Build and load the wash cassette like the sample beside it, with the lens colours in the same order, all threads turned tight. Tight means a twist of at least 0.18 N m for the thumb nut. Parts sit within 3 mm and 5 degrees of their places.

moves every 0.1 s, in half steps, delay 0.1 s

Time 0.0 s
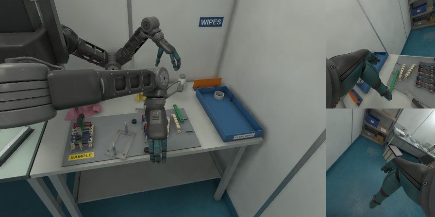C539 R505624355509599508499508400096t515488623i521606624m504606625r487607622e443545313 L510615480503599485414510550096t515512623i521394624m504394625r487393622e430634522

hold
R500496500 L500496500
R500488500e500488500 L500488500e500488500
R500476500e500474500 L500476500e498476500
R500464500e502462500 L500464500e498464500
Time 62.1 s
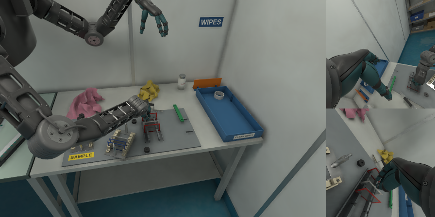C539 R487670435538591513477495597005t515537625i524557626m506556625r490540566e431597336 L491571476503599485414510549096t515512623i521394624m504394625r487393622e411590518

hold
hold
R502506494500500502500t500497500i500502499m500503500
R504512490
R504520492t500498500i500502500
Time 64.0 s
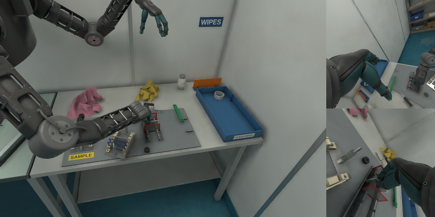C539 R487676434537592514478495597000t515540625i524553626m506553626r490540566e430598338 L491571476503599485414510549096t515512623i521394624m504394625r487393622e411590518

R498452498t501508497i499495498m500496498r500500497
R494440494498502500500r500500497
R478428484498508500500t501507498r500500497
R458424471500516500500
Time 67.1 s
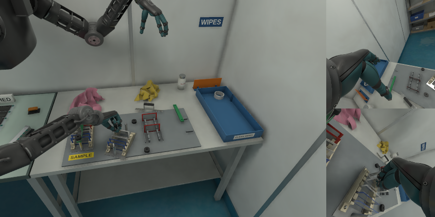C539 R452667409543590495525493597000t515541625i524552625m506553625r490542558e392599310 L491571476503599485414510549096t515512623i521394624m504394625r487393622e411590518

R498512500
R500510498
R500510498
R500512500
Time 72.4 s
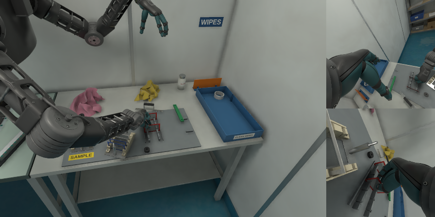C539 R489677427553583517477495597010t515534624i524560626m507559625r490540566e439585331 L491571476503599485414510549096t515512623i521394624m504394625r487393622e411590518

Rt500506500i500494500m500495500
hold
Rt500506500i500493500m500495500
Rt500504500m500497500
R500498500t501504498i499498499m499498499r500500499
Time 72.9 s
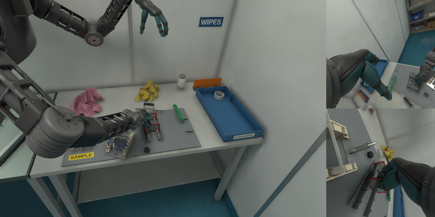C539 R489677427553583517477495597000t515539625i524553626m507554626r490540566e439585331 L491571476503599485414510549096t515512623i521394624m504394625r487393622e411590518

R500486502t501506497i499498498m499498498r500500497
R500472502t501507497i499497498m499496498
R496456498498502500500t501507498i500496499m500496499r500500497
R486442496500506500500r500500497
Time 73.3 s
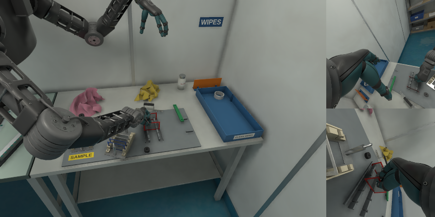C539 R489672427553583517477495597000t515541624i523553625m506553625r490540563e438585329 L491571476503599485414510549096t515512623i521394624m504394625r487393622e411590518

R462438489500512502500i499495499
R440442481500520500500i499496499r500501497
R422456471500528500500
R410474467500534500500
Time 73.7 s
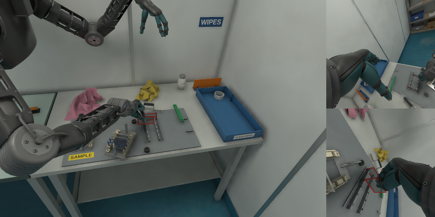C539 R479660424554583510488496599000t515540624i524552626m506553625r490541559e426590320 L491571476503599485414510549096t515512623i521394624m504394625r487393622e411590518

R408492465500536498500
R410508467500534498500
R426524473500528498500
R446534481500520498500
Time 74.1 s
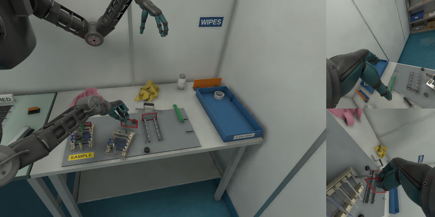C539 R459659417555583496513496599000t515540624i524551626m506553625r490541559e402599313 L491571476503599485414510549096t515512623i521394624m504394625r487393622e411590518

R470536490500512500500
R486532496e484508506
R498520500
R500506500
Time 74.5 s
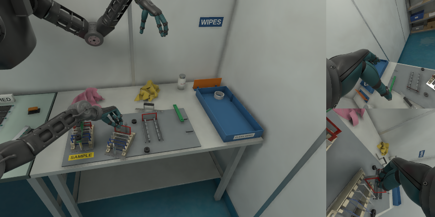C539 R453666415555583492520496598000t515540624i524551626m506553625r490541559e391603314 L491571476503599485414510549096t515512623i521394624m504394625r487393622e411590518

hold
hold
hold
R500502498506500496500
R498504496514500492500
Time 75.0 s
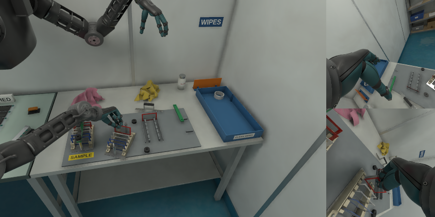C539 R453666415555583492520496598000t515540624i524551626m506553625r490541559e391603314 L491571476503599485414510549096t515512623i521394624m504394625r487393622e411590518

R494508496512500492500
R496510498
R500510500
R502510500t500507498r500501499
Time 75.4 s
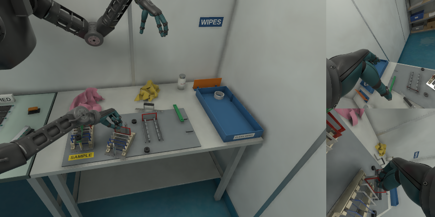C539 R452667414559580498520488597000t515540624i524551626m506553625r490541559e386603314 L491572476503599485414510549096t515512623i521394624m504394625r487393622e411590518

R500512500
R500512500
R500510500
R500510500
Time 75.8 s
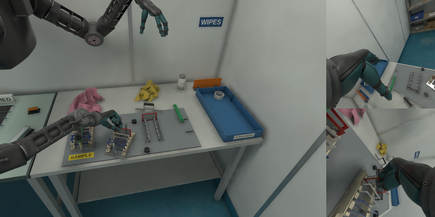C539 R452670414559580498520488597000t515540624i524551626m506553625r490542558e385604315 L491571476503599485414510549096t515512623i521394624m504394625r487393622e411590518

R500512500
R500512500
R500510500
R498510500
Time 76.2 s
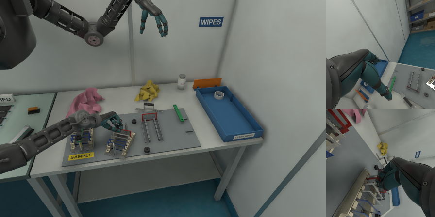C539 R452672414559580498520488597000t515540624i524551626m506553625r490542558e384605316 L491571476503599485414510549096t515512623i521394624m504394625r487393622e411590518

R498510500
R500508500
hold
R500504500
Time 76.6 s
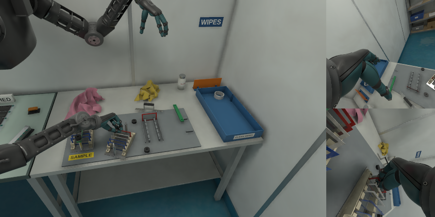C539 R452674414559580498520488597000t515540624i524552626m506553625r490542558e384606316 L491571476503599485414510549096t515512623i521394624m504394625r487393622e411590518

hold
hold
R500502498
Rt500503499i500498499m500498499
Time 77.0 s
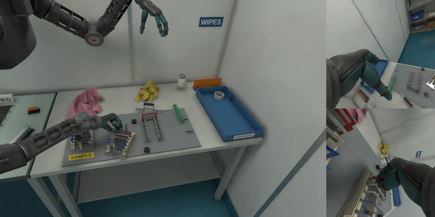C539 R452674414559580498520488597000t514541624i524552626m506553625r490542558e384606317 L491571476503599485414510549096t515512623i521394624m504394625r487393622e411590518

Rt500499500i500501500m500501500
Rt500497500i500503500m500502500
Rt500496500i500504500m500504500
hold
hold
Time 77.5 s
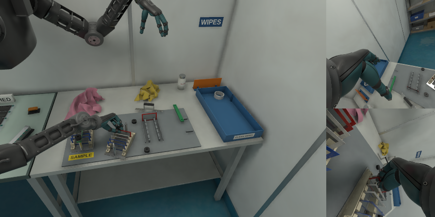C539 R452674415559580498520488597000t514541624i524555626m506556626r490542558e384606317 L491571476503599485414510549096t515512623i521394624m504394625r487393622e411590518

Rt500494501
hold
R500492496t500493502
R500476496t500492502
R504458502500498502500t501494501
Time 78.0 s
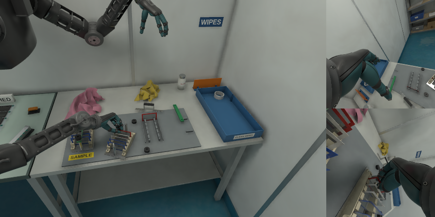C539 R452673414559580497520489597005t514537624i524556626m506557626r490542558e384606316 L491571476503599485414510549096t515512623i521394624m504394625r487393622e411590518

R512444514500496502500t501499500i499501500r500500501
R528440532500490504500t501503500r500499504
R545446551500482510500r500499505
R559460565498474512500t500503500r500499505
